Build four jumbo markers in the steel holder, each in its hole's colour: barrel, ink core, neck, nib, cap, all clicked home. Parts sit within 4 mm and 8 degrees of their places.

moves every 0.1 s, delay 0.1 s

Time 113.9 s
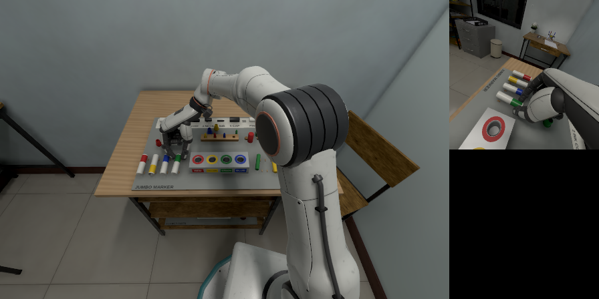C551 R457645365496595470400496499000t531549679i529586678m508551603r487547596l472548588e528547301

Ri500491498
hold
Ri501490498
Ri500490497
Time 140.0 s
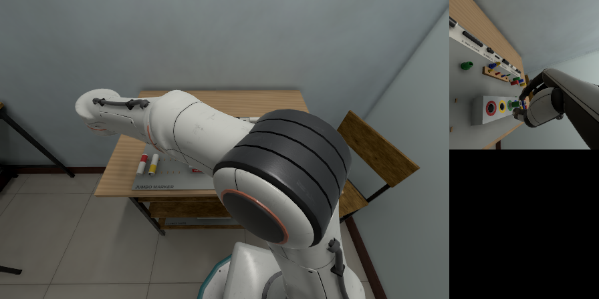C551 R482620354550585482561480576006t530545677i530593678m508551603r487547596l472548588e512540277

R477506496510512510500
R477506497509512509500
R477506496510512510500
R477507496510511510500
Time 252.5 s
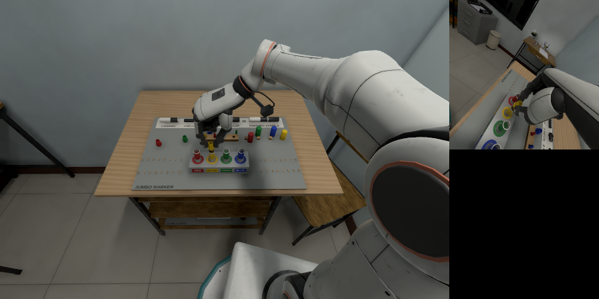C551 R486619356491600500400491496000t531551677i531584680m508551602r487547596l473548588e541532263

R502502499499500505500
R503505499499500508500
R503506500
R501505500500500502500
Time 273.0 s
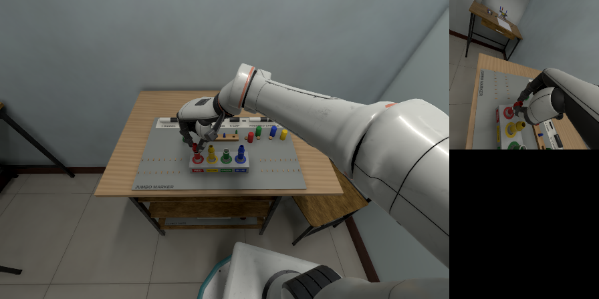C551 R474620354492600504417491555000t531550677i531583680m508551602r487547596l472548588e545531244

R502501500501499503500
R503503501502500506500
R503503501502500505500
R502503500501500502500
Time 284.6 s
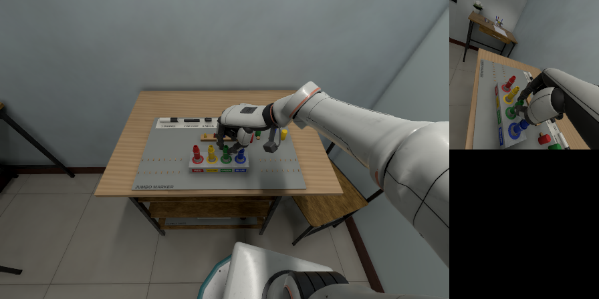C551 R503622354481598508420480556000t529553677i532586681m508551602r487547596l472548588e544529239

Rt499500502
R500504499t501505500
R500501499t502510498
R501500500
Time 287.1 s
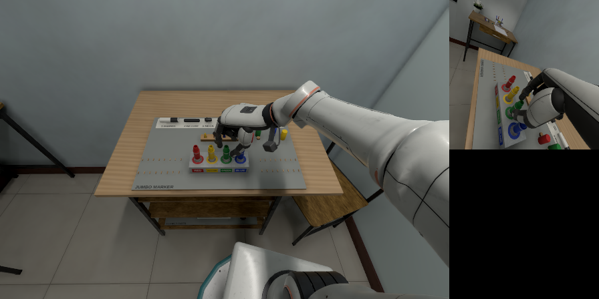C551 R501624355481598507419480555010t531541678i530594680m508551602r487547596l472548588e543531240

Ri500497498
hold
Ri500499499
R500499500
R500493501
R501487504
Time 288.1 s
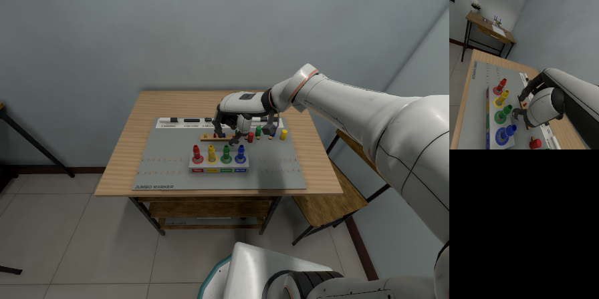C551 R500619364482598507419481555006t530544677i530590678m508551602r487547596l472548588e543531245

R494516549497508493500
R495524546497510492500
R495527533498510493500
R497525520499508494500
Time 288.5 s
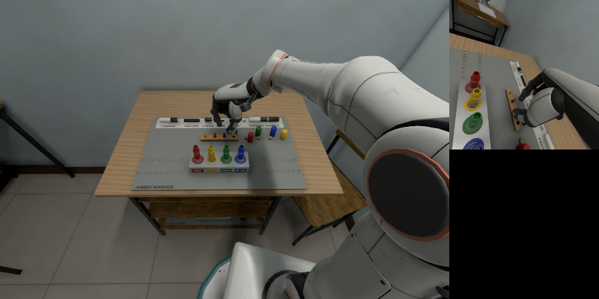C551 R502624384492600502424493564006t530544677i530590678m508551602r487547596l472548588e546531267

R499518509500505496500
R500511503501503498500
R500504499
R500502498
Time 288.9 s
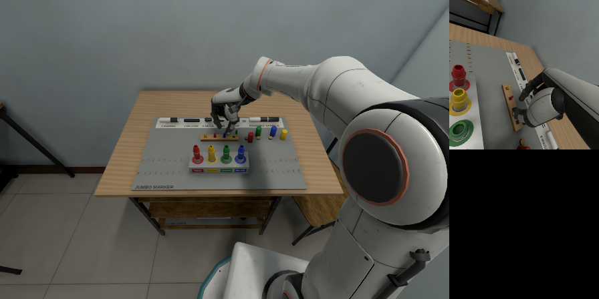C551 R501633390499600499429499571006t530544677i530590678m508551602r487547596l472548588e544533275

hold
hold
hold
R501499499500501500500
Rt491505499i494503500m501511503r499510498l498508497
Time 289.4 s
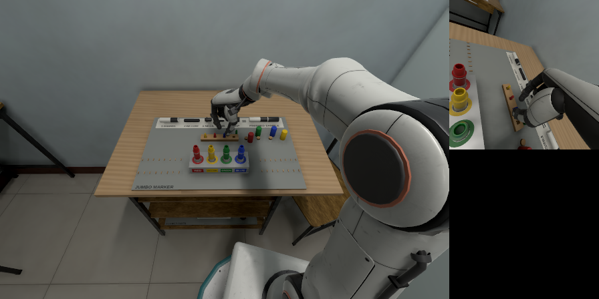C551 R497635388499600500429499571006t530544677i530590678m508551602r487547596l472548588e540534272

Ri492498500
Rt493503499i493504500
Rt498506498i497498499m500502498r500502498l500501498
Rt499500500i499497500m499500500r500501500l500500499
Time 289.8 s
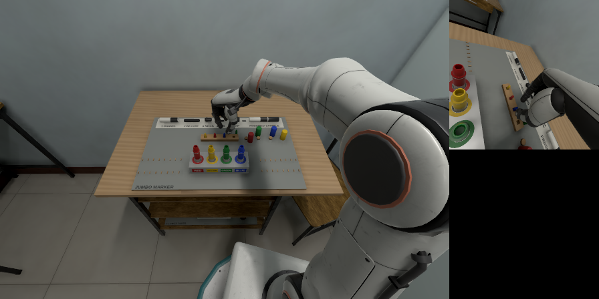C551 R497635388499600500430499571007t522548677i523590678m509562605r486557594l470555585e540534272

Ri500497500
Rt500498501i500497501m500500502l500500501
Rt500499500i500499500
Rt501503499i500496499m500500499r500500499l501500499
Rt501500500i500497500m499500500r500499500l501500500
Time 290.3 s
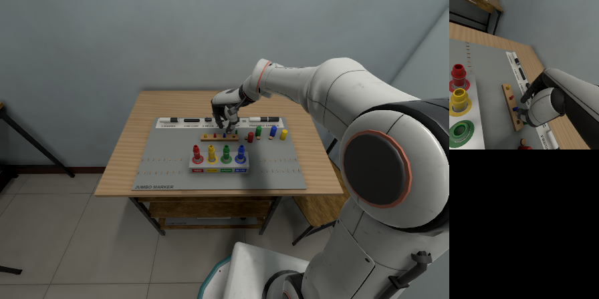C551 R497635388499600500430499571005t521548676i522587678m509562606r486558594l470555585e540534272

Rt500502500i500497500m500500499
R500503499t500504499i500496499m500500496r500500496l500501497
R499507498t500499500i500499500m500500501r499500500l500500501
R499511498r500500501l500500501
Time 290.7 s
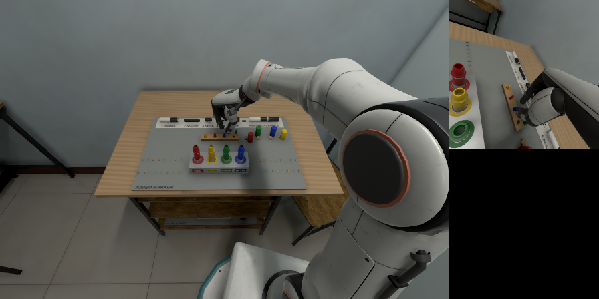C551 R497636388499600500430499571000t522552676i523583677m509562603r486557592l470556583e540534273

R500512498500501500500i500502501
R500511499i500501500
R500507499500500500500
R501504499
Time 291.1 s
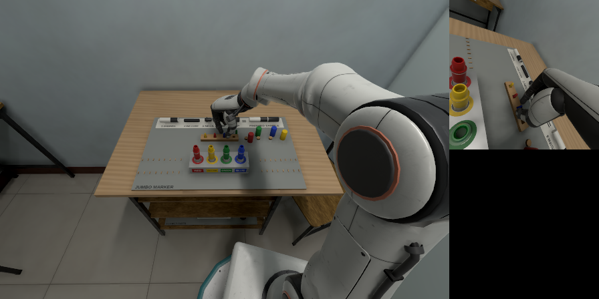C551 R497642388499600500431500572003t522548676i523584678m509562606r486557594l470556585e539534274

hold
hold
R501499499
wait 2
Rt500504500i500496500
hold
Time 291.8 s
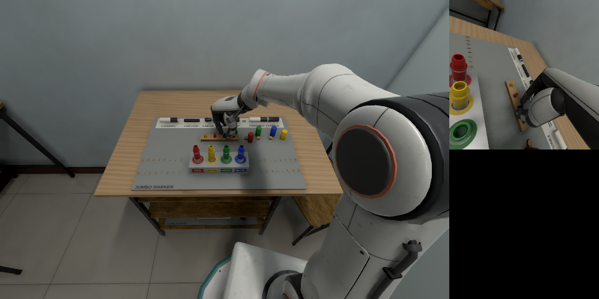C551 R497643388499600500430500572003t522549676i523584678m509562606r486557594l470556585e539535275

Ri500496500
Rt500503500i501496500
Rt500503500i501496500
Rt500501500i500498500m500500499
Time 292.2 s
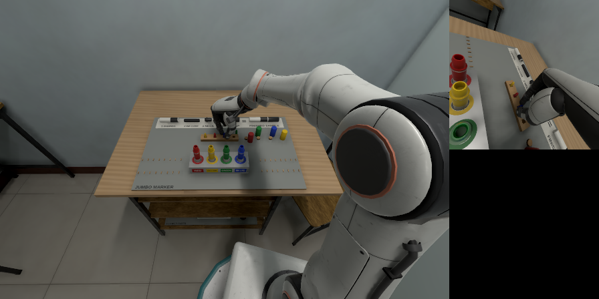C551 R497643388499600500430500572000t522552676i523580678m509562606r486557594l470556585e539535275

Rt500504498i500496498m500500496r500501497l500500497
Rm500499495r500500496l501500496
Rt500507498i501494498m500500495r500500496
Rm500500495r500500496l501501496
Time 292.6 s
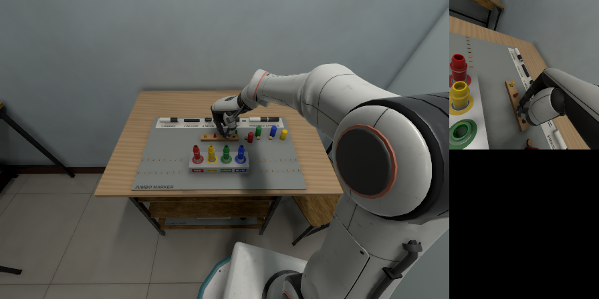C551 R497643388499600500430500572000t522552676i523579678m509561602r486557591l470556581e539535275

Rm500500495r499500496
Rt501506499m500500496r499500496l500501497
Rm500500496r500501496l500501497
R501495499
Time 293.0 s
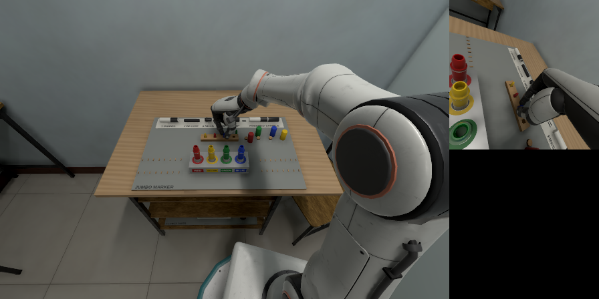C551 R497643388499600500430500572000t521553676i523579678m509562596r486557586l470557578e539535275

R501489499m500501497r500502498l500501498
R501480498500499500500
R502471496500497500500r499502498
R506465488500494500500
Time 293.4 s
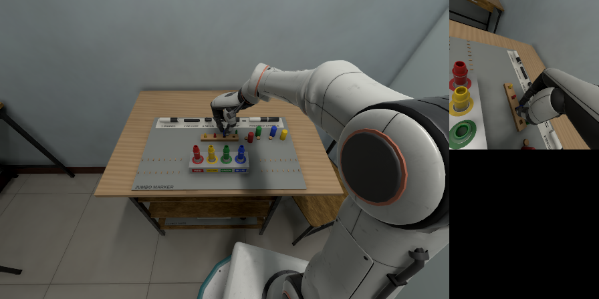C551 R500635389499600500429499571000t522553677i523579678m509563593r486559583l469558575e543533275

R511462476500490500500
R514464466500487500500
R517467461499486500500
R517472459499486500500
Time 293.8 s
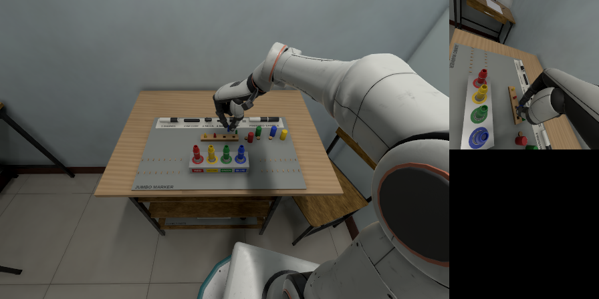C551 R501621376499600502419498559000t522553677i523579678m509563593r486560582l469558575e542532262

R518474457499486500500
R517480459498488500500
R515487464497490500500
R511496474497492499500
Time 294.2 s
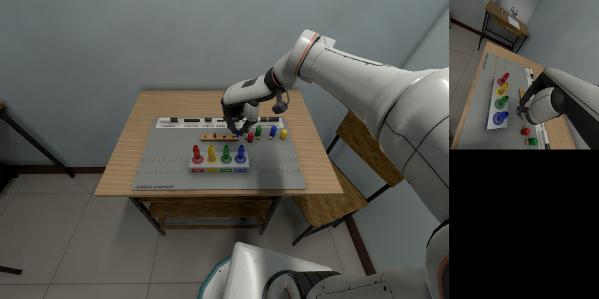C551 R509611359499600502410498543000t522553677i523579678m509563593r486560582l469558575e543531248

R506502486498495499500
R503505493
R501504497498499500500
hold
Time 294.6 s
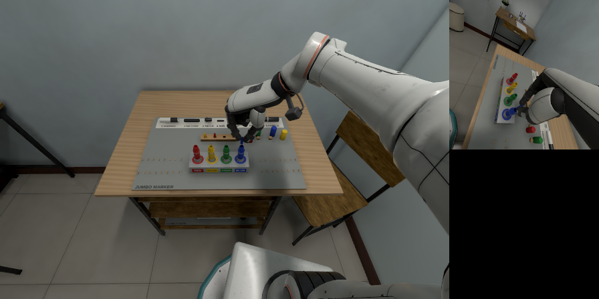C551 R511612354499600501407499537000t522553677i523579678m509563593r486560582l469558575e543531243

hold
hold
hold
R502501499t502510497i502490497
R502503500500500501500t502516495i502485495m500500499
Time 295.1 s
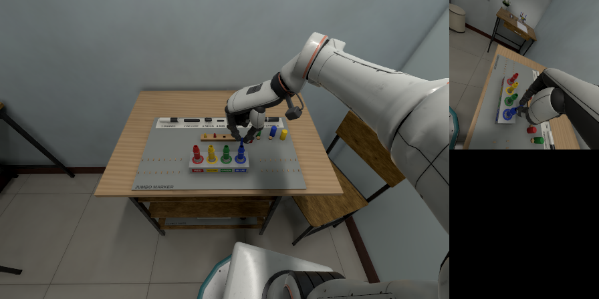C551 R511612353499600500407499537000t522553677i523579678m509563593r486560582l469558575e543531244

R502505500t502518494i502483494m500500498r500501498l501501499
R501505499m500501497l500501498
R501505499501500500500i503483494r500501498
R501506499m500500498r500501498
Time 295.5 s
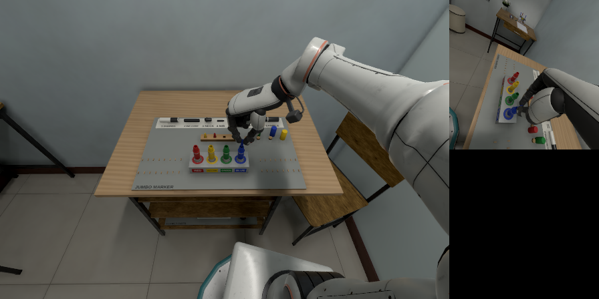C551 R511614353498600500407498537000t522554676i523578678m509564591r486560581l469559573e543531244

R501508500
R500510500
R501509500
R501507499
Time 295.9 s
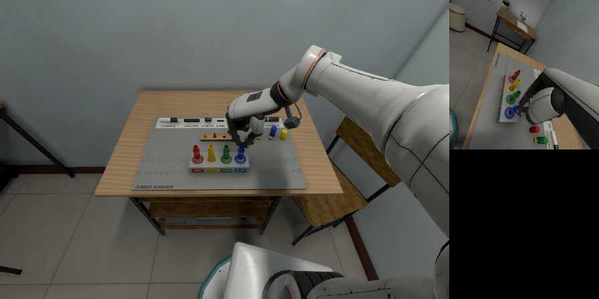C551 R511618354498600501407498537000t522554676i523578678m509564590r486561580l469559573e543531245

R502507499
R502508499
R501508499
R501507499
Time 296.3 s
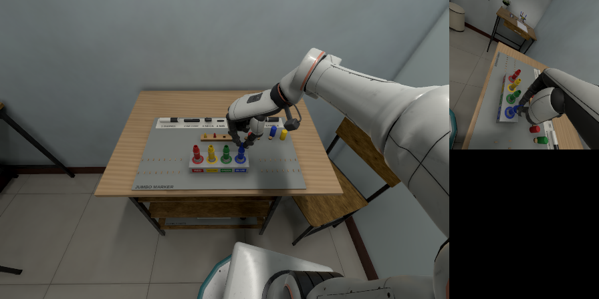C551 R514616354498600501408498539000t522554676i523578678m509564590r486561580l469559573e544528245

R501504499
R501502499
R500500499
R500499500
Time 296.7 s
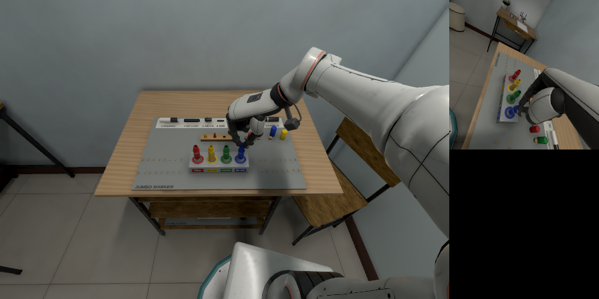C551 R511618354498600501407498537000t522554676i523578678m509564590r486561580l469559573e543531245

R500499500
hold
hold
R501500499500499500500t502513496i502488496l500500499
Rt501505499i501496499l501500500
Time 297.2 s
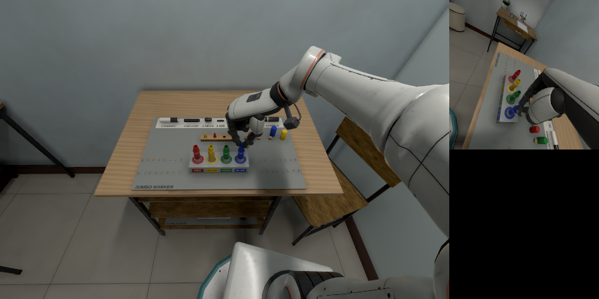C551 R511618354498600501407498537000t522554676i523578678m509564590r486561580l469559573e543531245

Rt500499500i500501500l500500501
Rt500499500l500500501
R501500500500501500500t500498500i500502500
Rt500498500i499502500
Rt500496500i499504500
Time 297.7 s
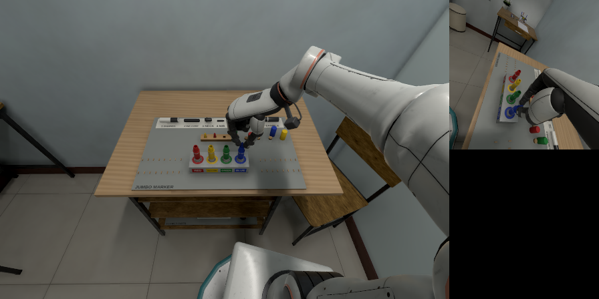C551 R511618354499600501407498537000t521552677i523580679m509564590r486561580l468559573e543531245

hold
R500499499t500498500i499503500m500498504r500497504l501498503
R500498499m500497506r500496505l501499504
R500494500m500499510r500497509l502497508
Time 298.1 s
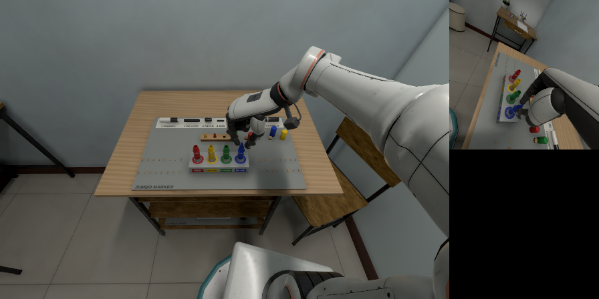C551 R511618354499600501407498537004t521548677i522583678m509563590r486560580l468559574e543531245

R501490504m500501507r500500506l501499505
R501492515m500500505r500500504l500500504
R500498526m500500503r500500503l500500502
R498508535m500500503r500500503l500500502
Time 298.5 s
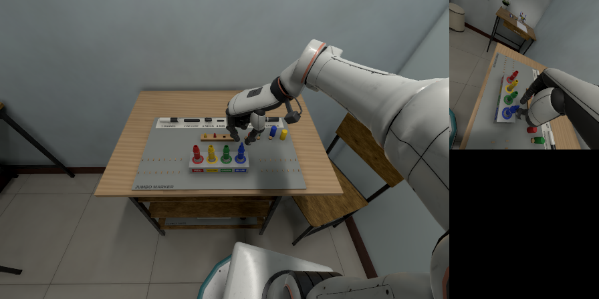C551 R511615357499600501407498537004t521548677i522584679m509562600r486558589l469556581e543531248

R498516539m500500503r500500503l501500502
R499521540500500501500m500500503r500500503l501500502
R499522539m500500503
R499524538l501499501
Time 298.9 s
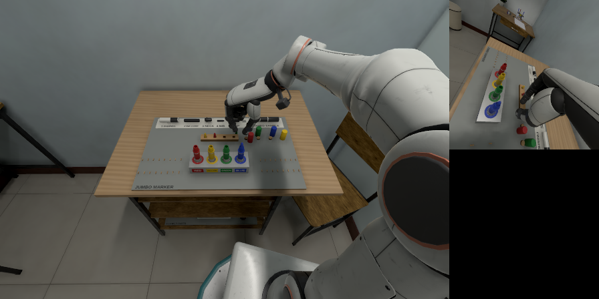C551 R510621373498600499407499537004t521548677i522584679m509561604r486557592l469556583e544532266

R498524536
R498522531502499500500
R499518522
R500512513
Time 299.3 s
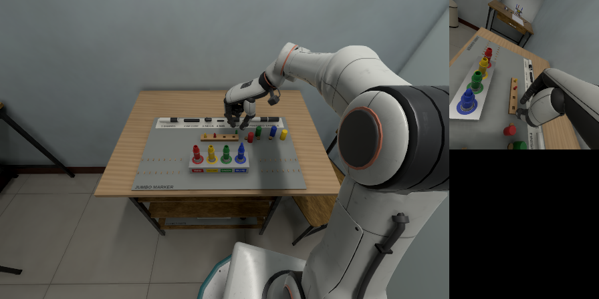C551 R513629389498600499407499536004t521548677i522584679m509562606r486557594l470556584e547536285

R500506507
R500502502501501500500
R501501500
hold
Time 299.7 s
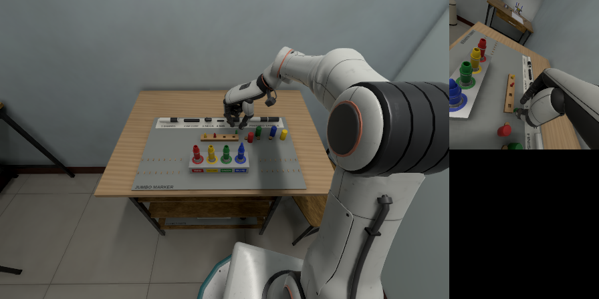C551 R513634395498600499407499536004t521548677i522584679m509562606r486557594l470556584e547538289

R501499499
hold
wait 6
R500502498
R500507498
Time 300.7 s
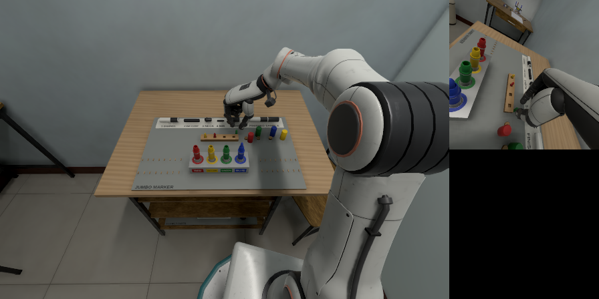C551 R513634395498600500407499536004t521548677i522584679m509562606r486557594l470556584e547538289

R501511498
R501512499
R500511499
R500509499
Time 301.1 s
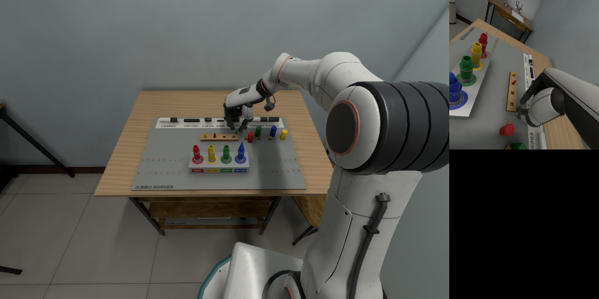C551 R513639395498600500407499536004t521548677i522584679m509562606r486557594l470556584e547539291

R501504498
R501501499
hold
R500499499
